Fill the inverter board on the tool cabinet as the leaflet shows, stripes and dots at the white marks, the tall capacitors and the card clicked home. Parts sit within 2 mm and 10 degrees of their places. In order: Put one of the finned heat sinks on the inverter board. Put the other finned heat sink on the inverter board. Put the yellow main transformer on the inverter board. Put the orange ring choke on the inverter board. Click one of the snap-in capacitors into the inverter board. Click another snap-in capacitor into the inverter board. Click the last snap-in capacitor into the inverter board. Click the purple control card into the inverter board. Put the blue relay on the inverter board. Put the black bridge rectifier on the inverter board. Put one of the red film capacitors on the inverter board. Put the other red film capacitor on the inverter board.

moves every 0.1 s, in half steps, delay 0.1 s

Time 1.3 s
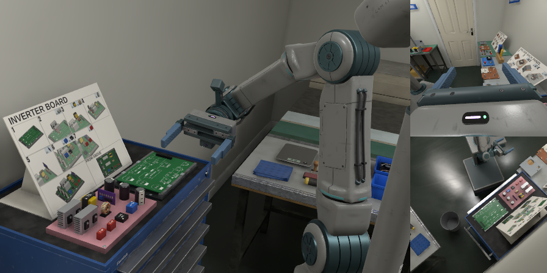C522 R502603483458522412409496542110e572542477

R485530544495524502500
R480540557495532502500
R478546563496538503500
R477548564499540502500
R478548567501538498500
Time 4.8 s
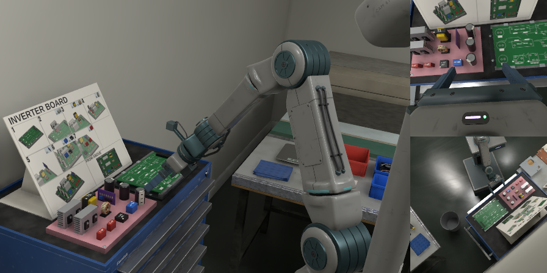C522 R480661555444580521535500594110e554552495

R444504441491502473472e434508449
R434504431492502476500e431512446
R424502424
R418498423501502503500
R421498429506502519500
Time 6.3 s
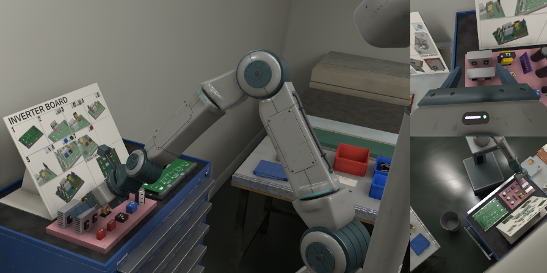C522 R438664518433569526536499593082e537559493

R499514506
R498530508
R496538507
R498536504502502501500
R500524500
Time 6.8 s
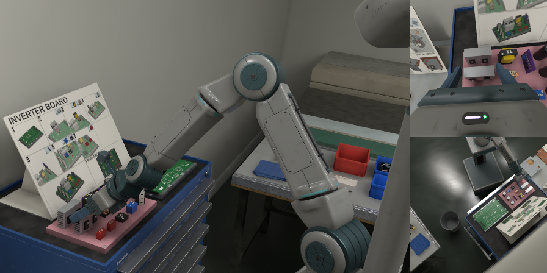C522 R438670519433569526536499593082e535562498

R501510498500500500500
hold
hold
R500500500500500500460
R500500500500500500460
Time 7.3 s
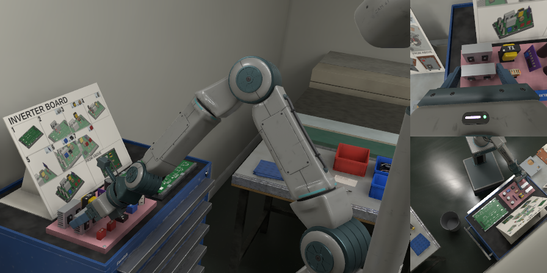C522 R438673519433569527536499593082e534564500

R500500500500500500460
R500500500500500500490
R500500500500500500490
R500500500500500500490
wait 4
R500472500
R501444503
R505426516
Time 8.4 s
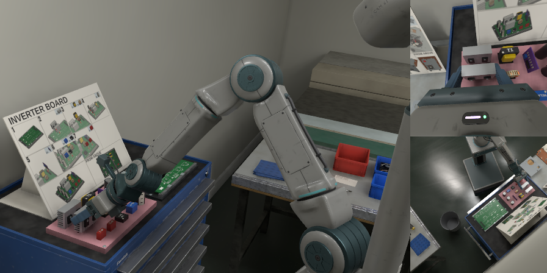C522 R438669519433569527536499593069e534563498

R511428537
R516448566
R522472591
R522490605
R523498606
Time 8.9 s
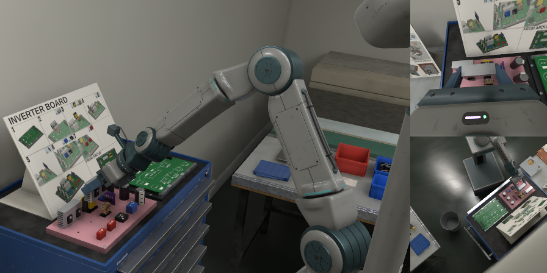C522 R442656535433569527537499593069e543557496

R524498604
R526498605
R524498604
R524498604
R525498602
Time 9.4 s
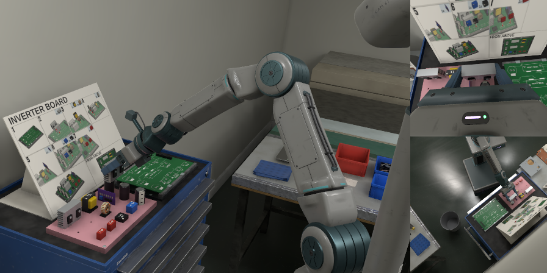C522 R448656563433570526536500593069e549563510

R525498602e515536550
R524500604
R524500604
R524502604
R523506598
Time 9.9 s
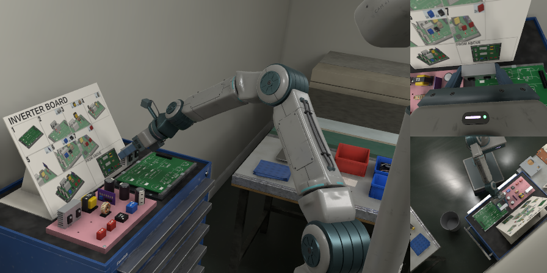C522 R454656591433570526536500593069e553573523

R520526581
R515544559
R507552530
R502548510
R501530503
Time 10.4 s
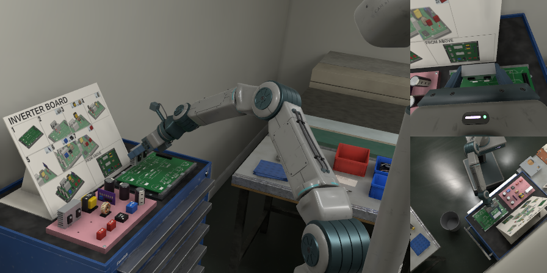C522 R458666607433570526536500593069e552586533

hold
hold
hold
R498502499
R498506499
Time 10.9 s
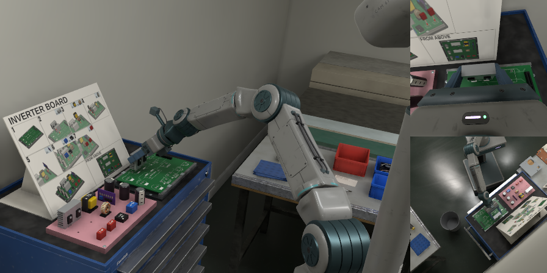C522 R458668607433569527536500593069e552588534

R500510500
R500512500
R500514500
R500512500
hold
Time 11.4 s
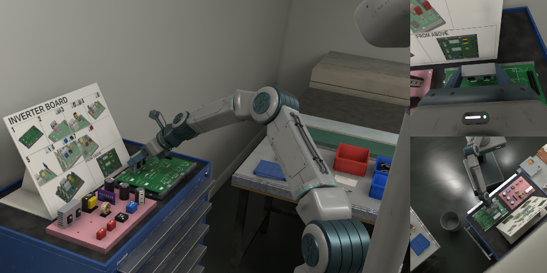C522 R458672607433570527536500593069e552590535

R500502500
hold
hold
R500500500501500498510
R500500500501500498509
hold
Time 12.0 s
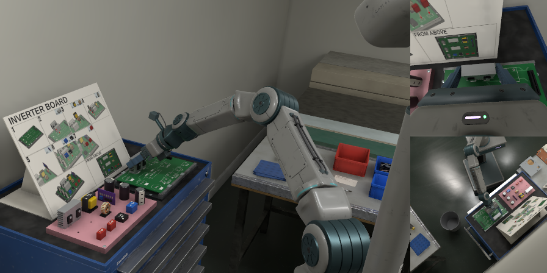C522 R458672607434570527536499593079e552591536

hold
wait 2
R501470498
R499440497
R496420489500496500500
R491420478500490500462e509466482
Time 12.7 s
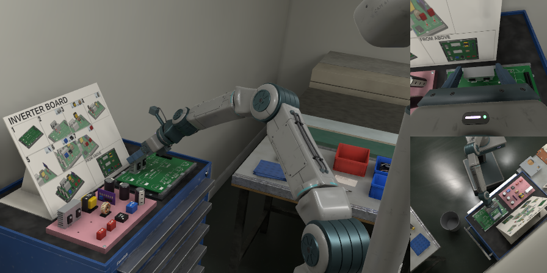C522 R458666607434570527537499593078e552587533

R484436461500478500500e515474487
R477456439500468500500e512486495
R470478429499462502500
R471494428498462499500
R471500428498462499500
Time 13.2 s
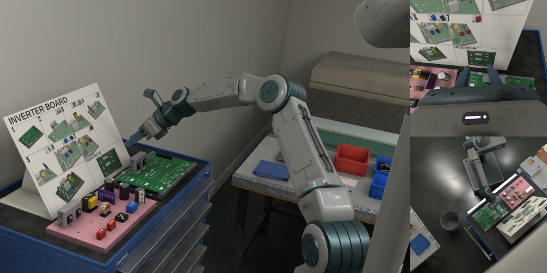C522 R453652595429570512515499599040e554581530

R470500425500460500500
R472500426499462502500
R474500427499462502500
R472500426500462500500
R472500426498462499500
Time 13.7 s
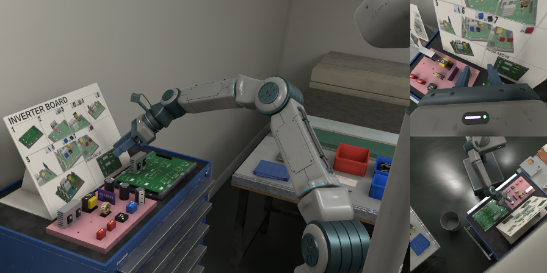C522 R446651575429569486480500598040e553583531

R474500427498462499500
R476500428500462500500
R475498429500462500500
R476500428500462500500e466524501
R476500428500462500500e463528502
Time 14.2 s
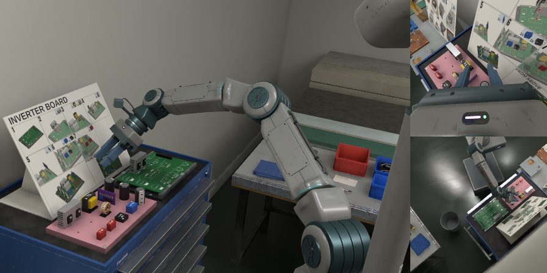C522 R438651555439570462447500585040e545588531

R477500428498462499500e458528495
R476500428498462499500
R476500428499462502500
R477502430499462502500
R479508434500462500500
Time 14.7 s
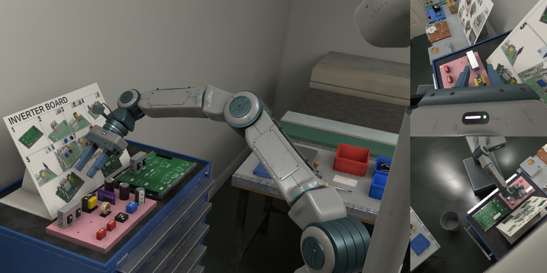C522 R432651536457569442420501561040e534595529

R481528439500466500500
R483544449500474500500
R490552471500484500500
R496552487500492500500
R499532497
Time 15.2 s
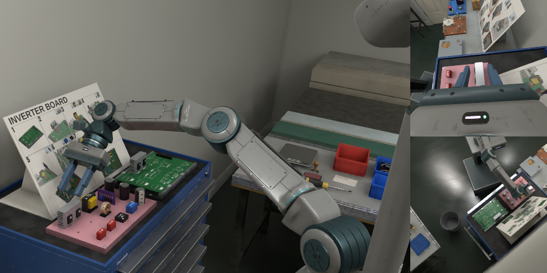C522 R427660522474569433407501537040e521605524

R500510500
hold
hold
R500514500
R499528497
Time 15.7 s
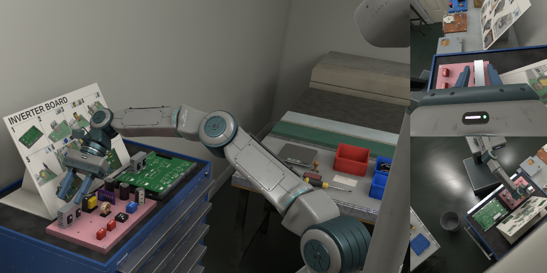C522 R427664521474569432407501536040e521607525

R499536497
R500534500
R500522500
R500510500
hold
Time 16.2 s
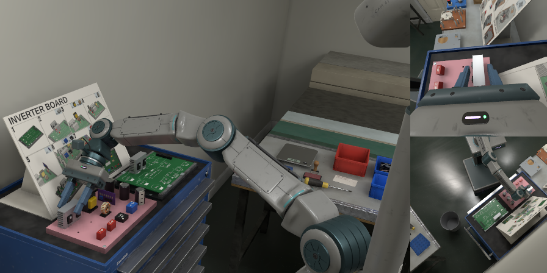C522 R427671521474569432407501536040e520610525

hold
R500500500500500500460
hold
hold
hold
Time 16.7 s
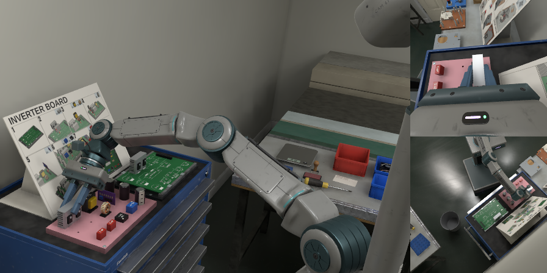C522 R427672521474569432407501536023e520610525

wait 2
R500472500
R502444501500502500500
R504428509499512502500
R508432520496522503500e547448512
R512448530495530502500e557452520
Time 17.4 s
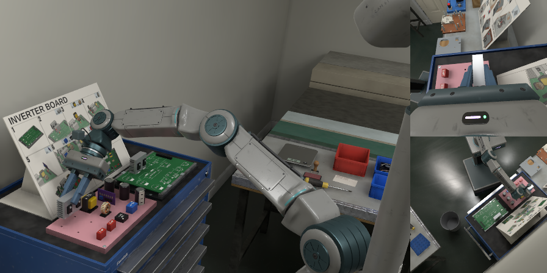C522 R427663521472569433408500539023e522604525

R513468533495534502500
R511482532496536504500
R511490532496538504500
R513494533496538504500
R513496533496536504500
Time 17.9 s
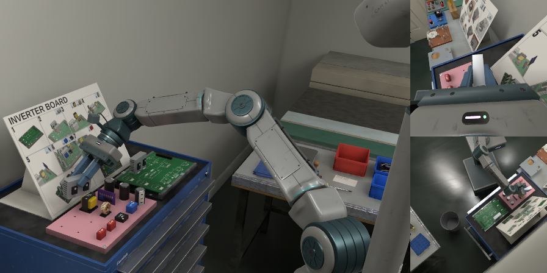C522 R430654530450565443425500566023e537592530

R513498533496536503500
R512498535498536504500
R514498534497536505500
R516498535497536505500
R515498537497536505500
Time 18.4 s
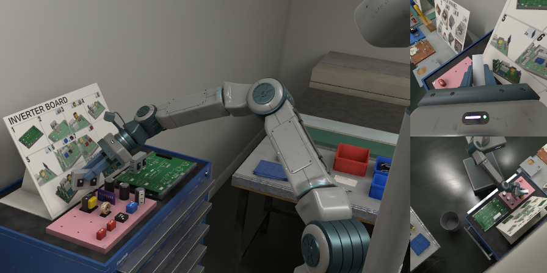C522 R433654539431561462452500588023e549584531

R513498536498536504500
R513498536498536504500
R515498537500536504500
R517500538500536504500
R518500536500536504500
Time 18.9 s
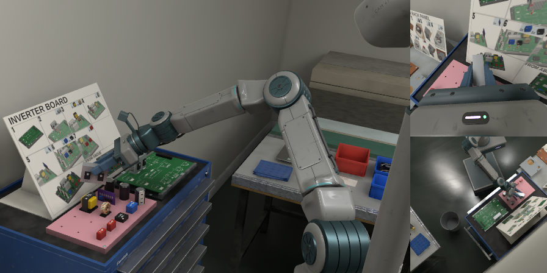C522 R437654549419558487484500599023e558579530

R518498536499538502500
R518498536499538502500
R518498536501536503500
R519500538501536503500
R520500537500536500500e500488491
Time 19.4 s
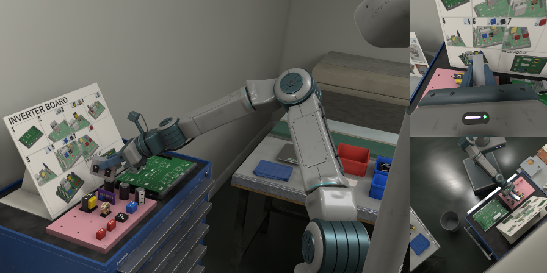C522 R442653559418556515518499598023e564577530

R521500535500538500500e490482484
R521498535500538500500e487482482
R522498533500536500500
R522500536498536499500
R521500535498538499500
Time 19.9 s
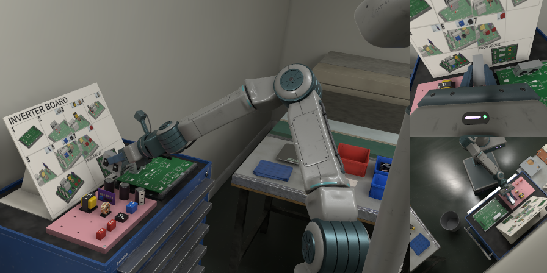C522 R448653568428555542550500586023e562574527

R521500535499538497500
R522500533499536497500
R524498532499536497500
R524500532496536498500
R522500531496538498500
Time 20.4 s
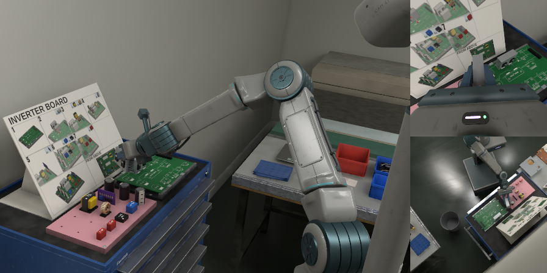C522 R454653578448557563577499564023e555571522

R524502532496538498500
R525500530496536498500
R525500530495536497500
R523500529495536497500
R523502529495536497500
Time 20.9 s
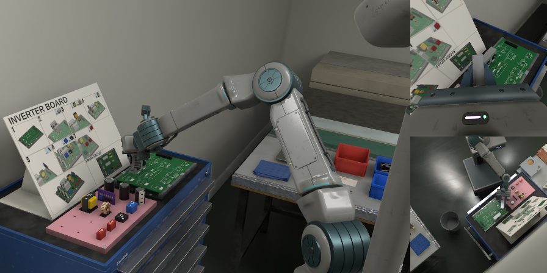C522 R460654587473560575594500534023e549572521

R526502529496536498500
R524500528496536500500
R524500528496538500500
R524504528494538499500
R524510528495536502500
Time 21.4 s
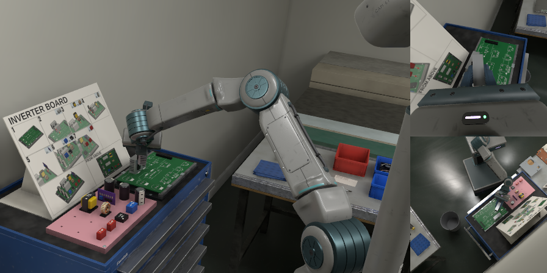C522 R467654594500564577600499501023e542578522

R524516528495536502500
R525526526496534500500
R521540521496532500500
R513548513497522501500
R507548508500510500500
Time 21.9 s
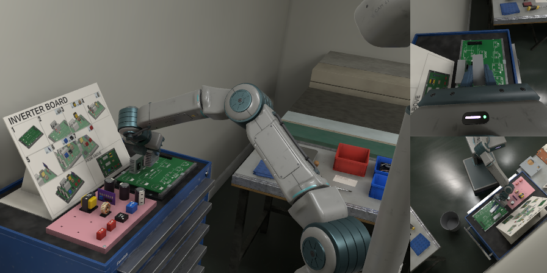C522 R473660601524568570595499468023e534589526

R503530504500504500500
hold
hold
hold
R502500501
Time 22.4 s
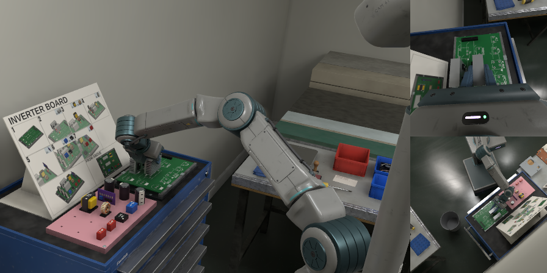C522 R474667602527568568593499463023e532594527

R504504502501498498500
R504508502
R502512501500500500500
R500514500
R500512500
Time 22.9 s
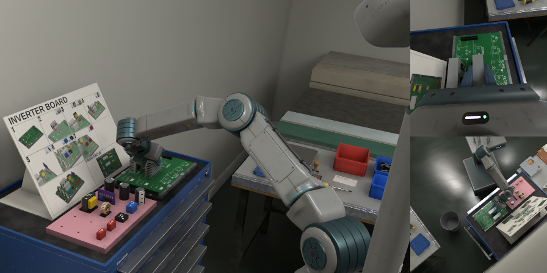C522 R474669603527568568593499464023e532595527

R500506500
hold
hold
R500502500500500500510
R500502500500500500508
hold
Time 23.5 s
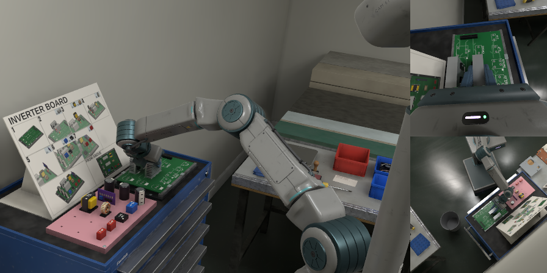C522 R474670603527568568593499464023e531595528

hold
hold
hold
R500470500
R498444495500496500500
R487442480500484500500e522460491
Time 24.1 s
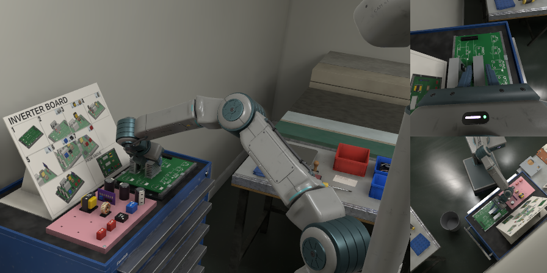C522 R474666603527568568593499464031e532595527

R473460464500472500522
R468478457501466498500
R468492453500464500500
R466500452500462500500
R465500454500462500500
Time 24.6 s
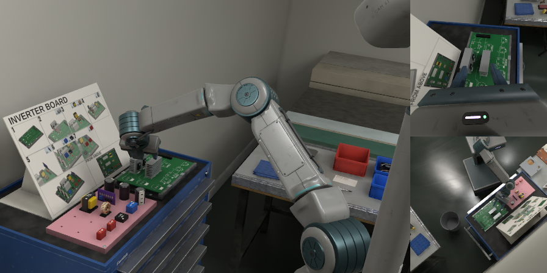C522 R467659593508568573600498491053e538583524

R465500454500462500500
R466500452500462500500
R467500450500462500500
R467500450500464500500
R466500452499464502500e519486498
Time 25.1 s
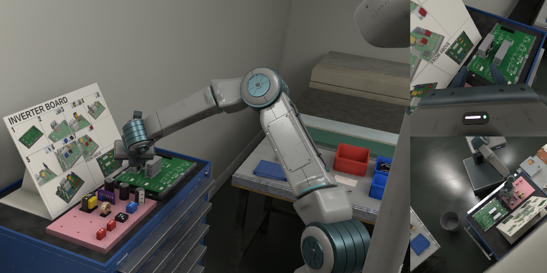C522 R458659579482568571596498527053e542576521

R466498452499462502500e520488501
R467498450500462500500e516488499
R468500448500462500500e513490497
R466502447500462500500e512494499
R468500448500464500500
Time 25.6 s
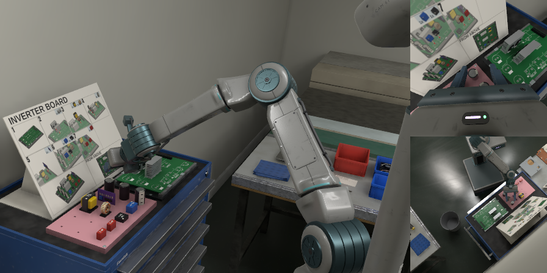C522 R449659566458568560581498558053e547572520

R468498448499464502500
R468500448499462502500
R468500448502462501500
R468500448502462501500
R469506446500462500500
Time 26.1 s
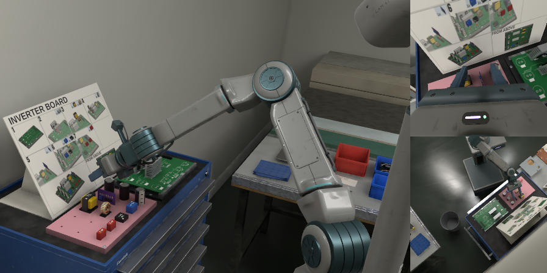C522 R440659552440567543557498582053e549571520

R473514451500466500500
R480528463499476502500
R488540479497486501500
R495530493498492499500
hold
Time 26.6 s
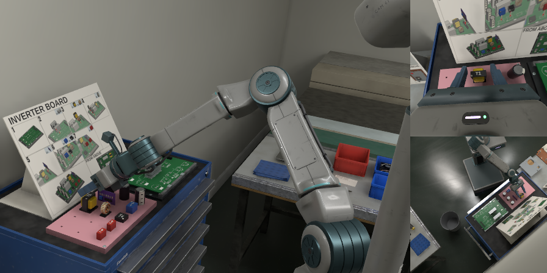C522 R434666542432568527536499593053e547576523

hold
hold
R500514500
R501528498
R501534498
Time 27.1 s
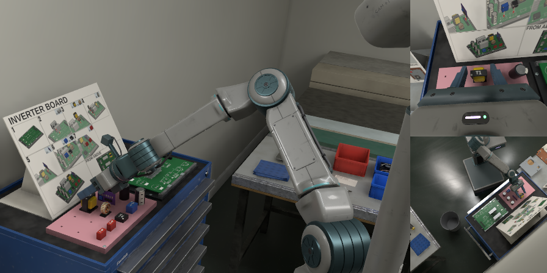C522 R434668542432568527536499593053e547577524

R500532500
R500522500
R500510500
hold
hold
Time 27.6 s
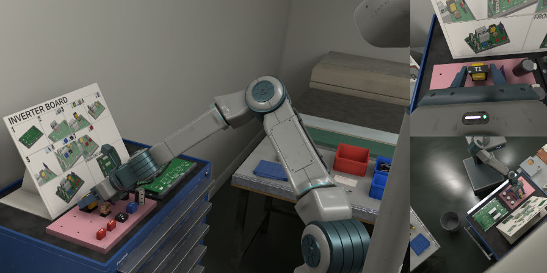C522 R434674541431568527536499593053e546583529

R500500500502500501460
R500500500502500501460
R500500500500500500460
R500500500500500500490
R500500500500500500490
R500500500500500500490
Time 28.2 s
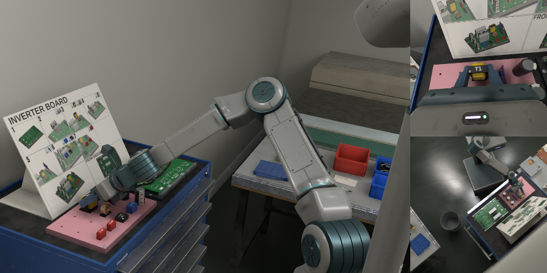C522 R434674541431567527536499593041e547584529

hold
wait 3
R500472500
R500444500e507454468
R503424504
R507422517501500503500
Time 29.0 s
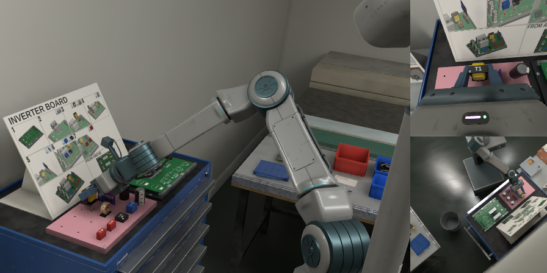C522 R434667541431568527535499593041e547579526

R515432546503500508500
R529452572504500511500
R535476591504500513500
R536490598506500514500
R537496601504500513500
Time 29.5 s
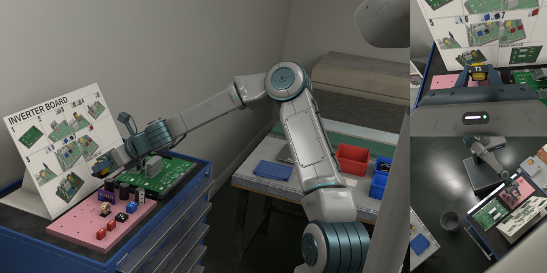C522 R440654558426561529536499593041e556572523

R538496599504500511500
R537496597504500509500
R538500595
R539500597
R536498594499502497500
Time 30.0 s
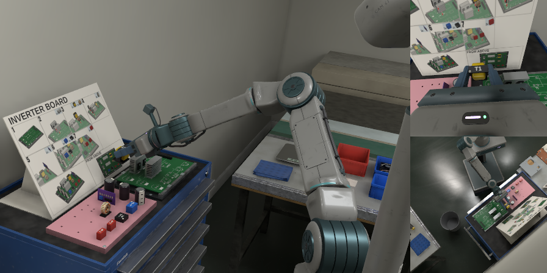C522 R450654585422554530536499593041e567580533

R536500594498502495500
R538498595497500492500
R542500595497500487500
R540502594496502487500
R536514585496502487500
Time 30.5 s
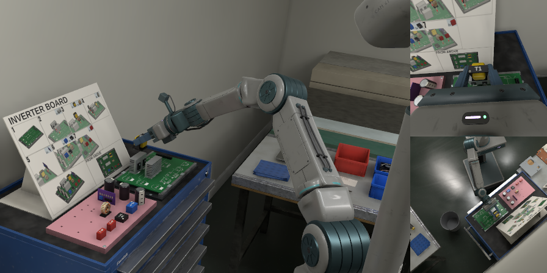C522 R461654610426561529536499593041e554580529

R533530577496502489500
R524546555497502492500
R512558530
R504556511501500498500
R503548504
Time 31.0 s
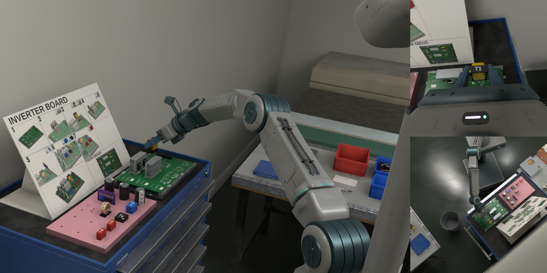C522 R467666625432568527537499593041e548594536

R502526501
R501508498
hold
hold
R500500500
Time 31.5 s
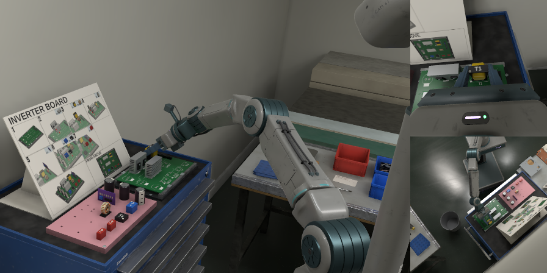C522 R467670625432568528536499593041e548598537

R500502500498500499500
R500506500
R500512500
R500514500
R500512500
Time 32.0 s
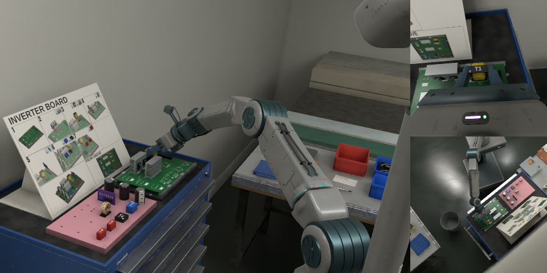C522 R467672625432568527536499593041e547599538

hold
hold
R500500500500500500510
R500500500500500500509
hold
